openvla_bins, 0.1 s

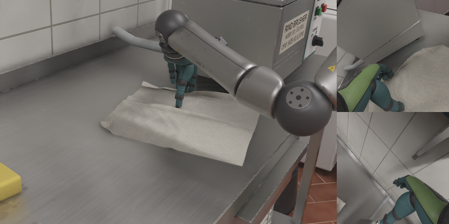R -31 -456 1159, -7 91 42, -96 -17 21, 96, tips 15 -12 123, 21 106 124, 4 106 125, -13 107 122, -28 104 102. L 39 -43 1145, -7 89 45, -29 41 -86, 77, tips 15 2 124, 21 -90 125, 4 -90 125, -13 -91 122, -27 -91 108. Camera 1313, 7 -91 -42

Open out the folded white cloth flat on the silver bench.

128 128 128 128 128 128 255 128 128 128 128 128 128 128 128 128 128 128 128 128 128 128 128 127 129 128 128 128 234 128 131 128 128 124 128 128 125 128 127 125 128 128 125 126
